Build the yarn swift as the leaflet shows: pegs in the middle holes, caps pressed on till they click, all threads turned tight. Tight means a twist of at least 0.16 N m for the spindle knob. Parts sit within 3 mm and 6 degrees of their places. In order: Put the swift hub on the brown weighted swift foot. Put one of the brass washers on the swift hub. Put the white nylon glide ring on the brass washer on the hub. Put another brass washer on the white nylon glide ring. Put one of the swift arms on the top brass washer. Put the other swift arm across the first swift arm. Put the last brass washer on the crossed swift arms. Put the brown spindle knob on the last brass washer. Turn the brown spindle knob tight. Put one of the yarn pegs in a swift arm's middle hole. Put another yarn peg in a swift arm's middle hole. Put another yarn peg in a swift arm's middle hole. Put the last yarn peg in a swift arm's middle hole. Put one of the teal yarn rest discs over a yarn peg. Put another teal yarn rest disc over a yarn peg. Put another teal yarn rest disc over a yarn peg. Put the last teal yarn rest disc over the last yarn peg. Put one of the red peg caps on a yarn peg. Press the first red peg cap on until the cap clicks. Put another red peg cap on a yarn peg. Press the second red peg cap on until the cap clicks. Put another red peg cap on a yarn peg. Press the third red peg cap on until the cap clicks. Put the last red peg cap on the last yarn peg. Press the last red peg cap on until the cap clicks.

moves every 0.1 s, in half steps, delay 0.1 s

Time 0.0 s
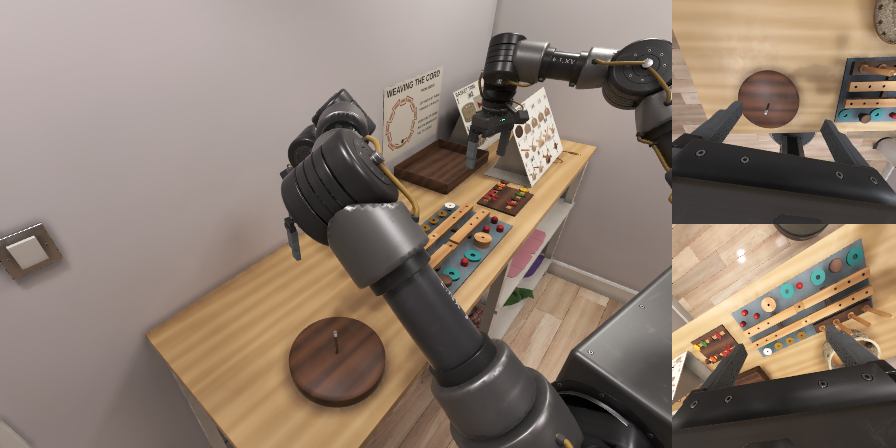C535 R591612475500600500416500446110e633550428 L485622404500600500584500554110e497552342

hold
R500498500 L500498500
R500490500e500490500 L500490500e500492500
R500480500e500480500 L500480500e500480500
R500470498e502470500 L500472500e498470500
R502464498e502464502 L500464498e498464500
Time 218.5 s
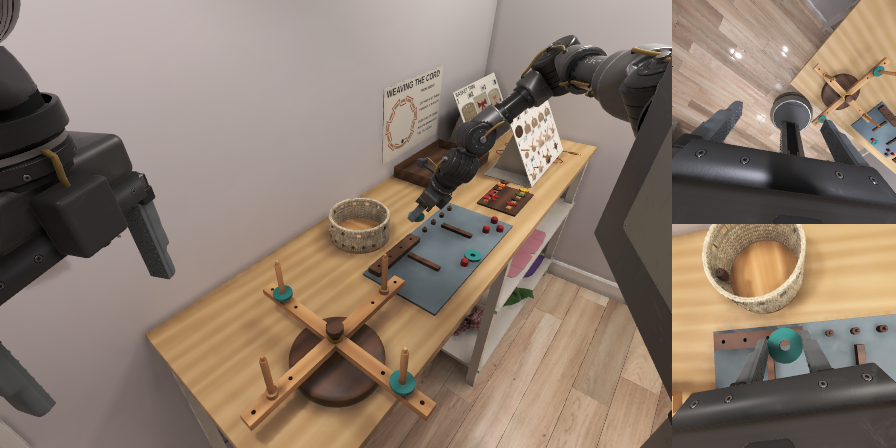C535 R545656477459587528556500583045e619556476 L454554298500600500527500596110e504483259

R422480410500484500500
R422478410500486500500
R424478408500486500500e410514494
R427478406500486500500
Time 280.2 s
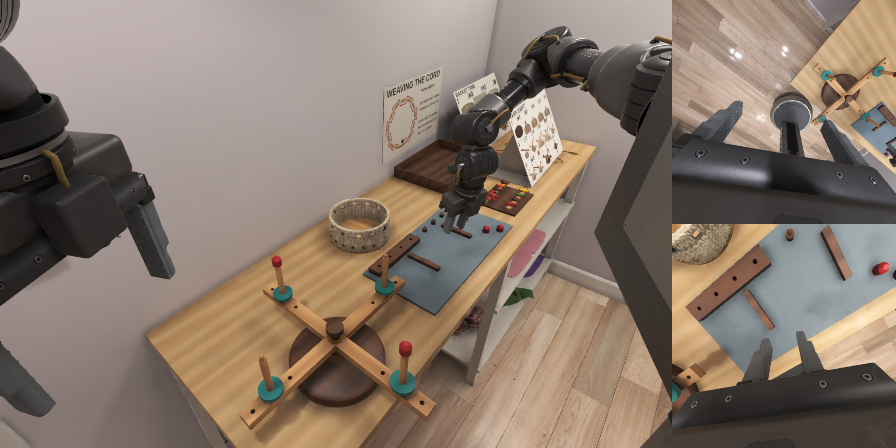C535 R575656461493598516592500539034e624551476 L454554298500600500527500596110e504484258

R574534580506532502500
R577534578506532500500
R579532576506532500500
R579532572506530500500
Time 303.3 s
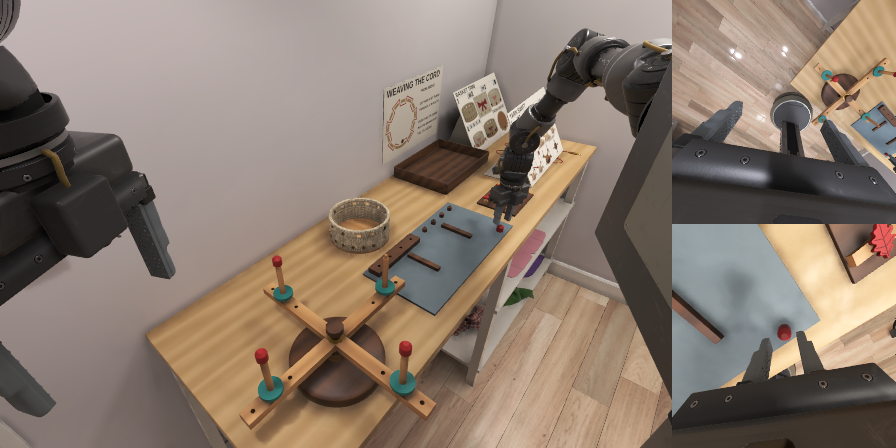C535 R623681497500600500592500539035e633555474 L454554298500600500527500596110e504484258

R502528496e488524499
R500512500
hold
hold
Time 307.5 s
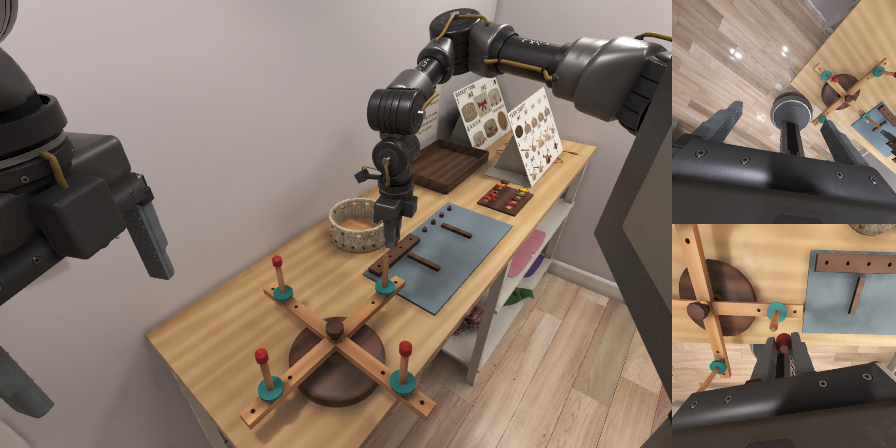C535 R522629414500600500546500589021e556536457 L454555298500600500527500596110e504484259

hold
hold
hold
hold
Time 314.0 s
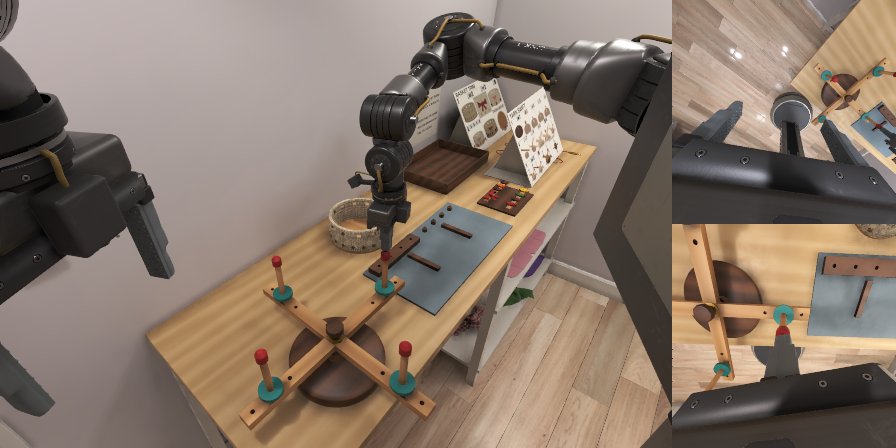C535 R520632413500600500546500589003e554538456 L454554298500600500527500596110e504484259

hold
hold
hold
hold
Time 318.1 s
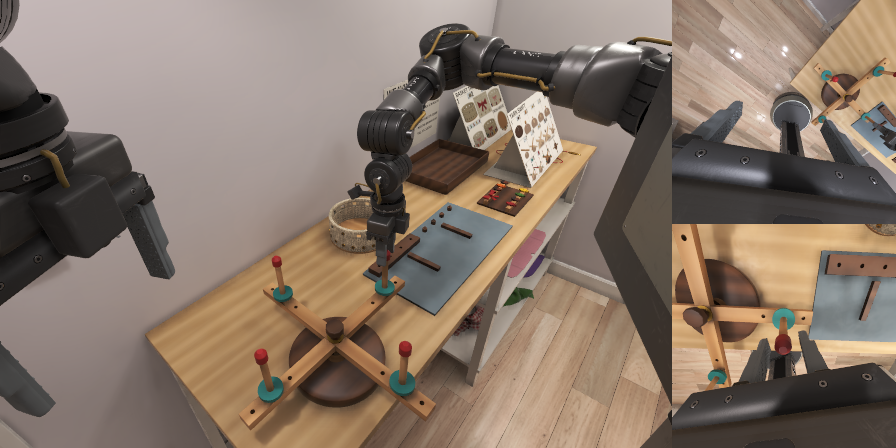C535 R520639413500600500546500589055e553543455 L454554298500600500527500596110e504484259

hold
R502488500
R502468500
R503450514
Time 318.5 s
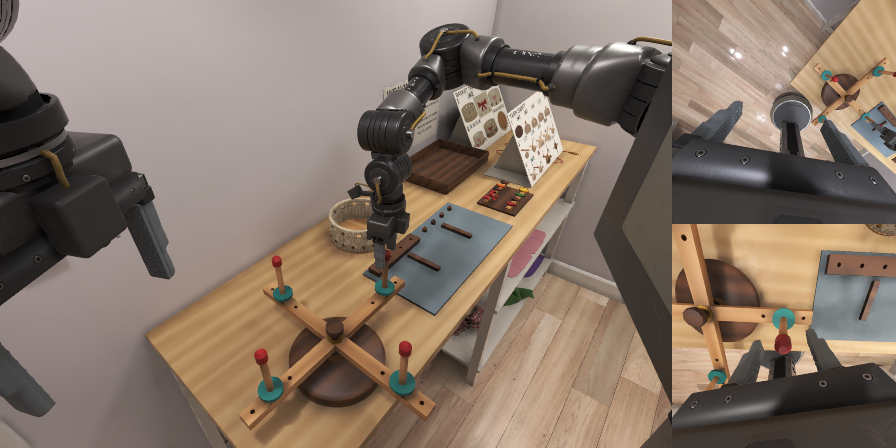C535 R520637413500600500546500589060e554541456 L454554298500600500527500596110e504484259

R507442537500506500500e534456523
R515448565500512500500e556460536
R522462588500514500500e569470541
R525474600500516500500e572470537
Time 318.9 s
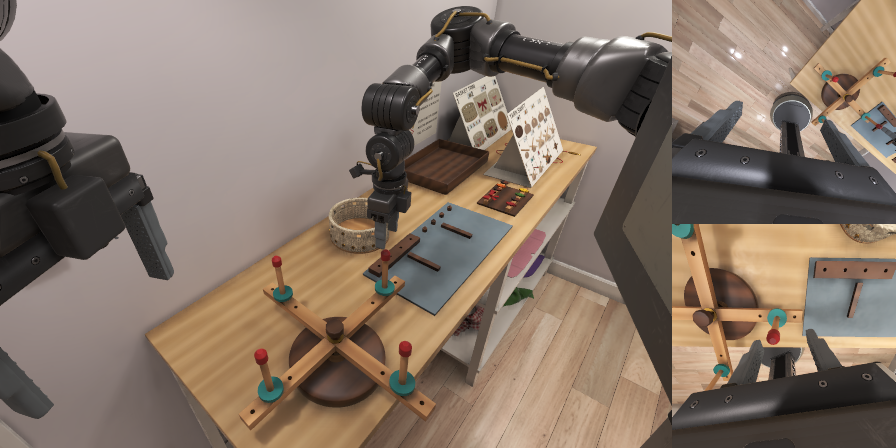C535 R522627422500600500551500586060e564534462 L454554298500600500527500596110e504484258

R523476604500518500500e574474535
R521474602500516500500e568482529
R521476596500516498500
R518480580500514498500
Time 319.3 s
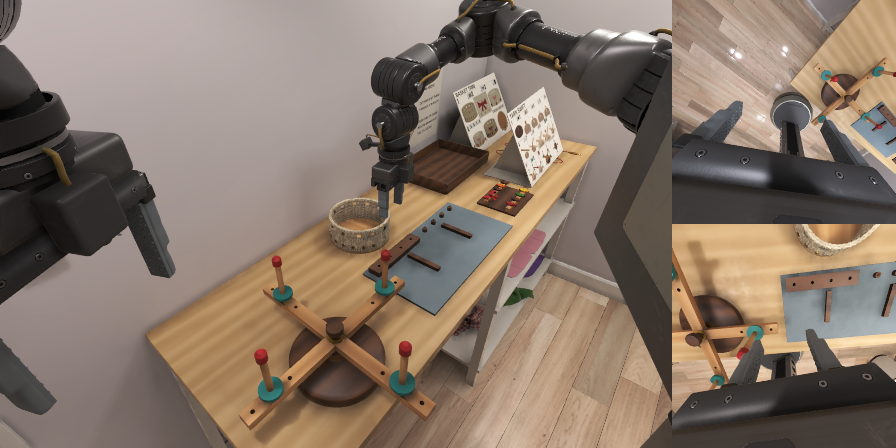C535 R526622443500600500560500580060e578530469 L454554298500600500527500596110e504484259

R514484561500510500500
R509490537502506500500
R503496516
hold
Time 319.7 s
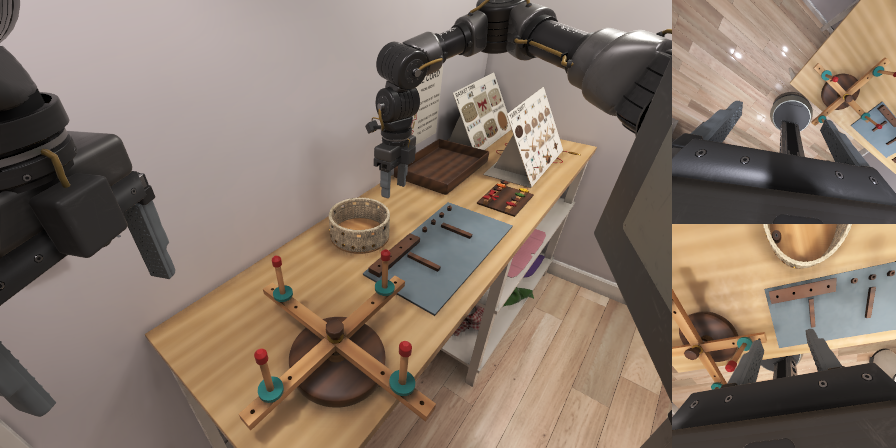C535 R529619454500600500565500576060e583530471 L454554298500600500527500596110e504484259

R500500498500500500500
hold
hold
hold
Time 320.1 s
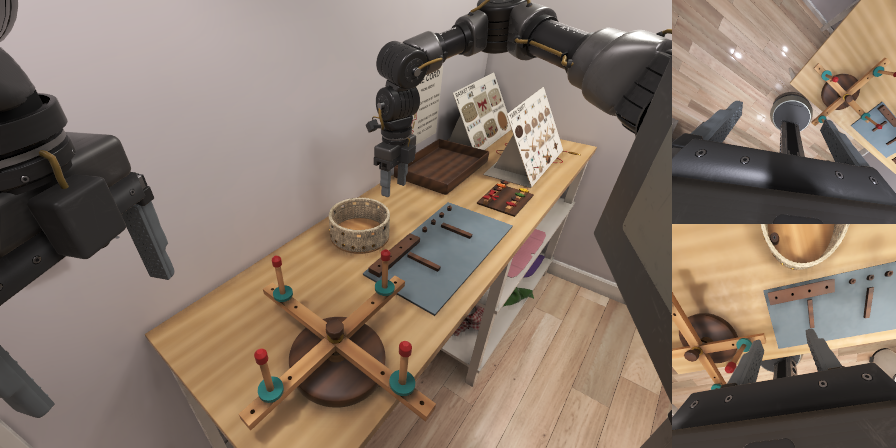C535 R529619454500600500565500576060e584530471 L454554298500600500527500596110e504484259

hold
hold
hold
hold
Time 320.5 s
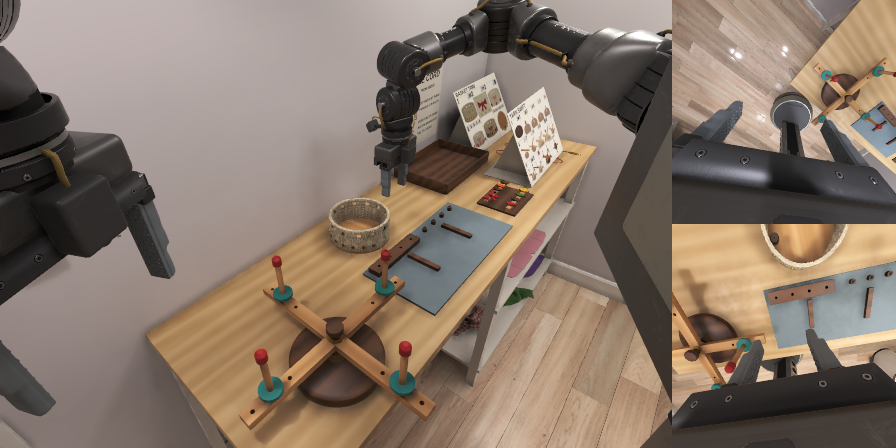C535 R529619454500600500565500576060e584530471 L454554298500600500527500596110e504484259

hold
hold
hold
hold
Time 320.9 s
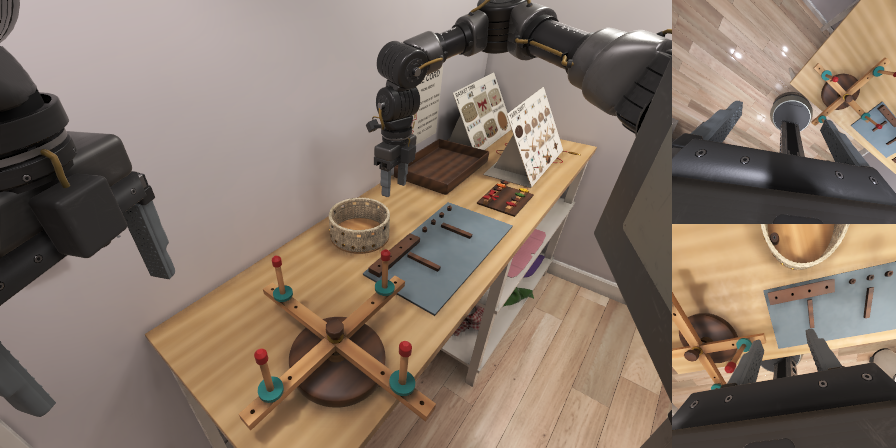C535 R529619454500600500565500576060e584530471 L454554298500600500527500596110e504484259

hold
hold
hold
hold
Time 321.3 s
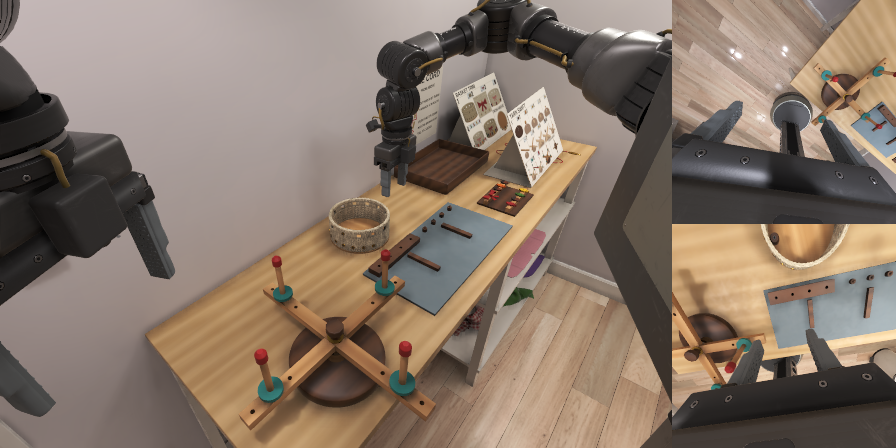C535 R529619454500600500565500576060e584530471 L454554298500600500527500596110e504484259

done
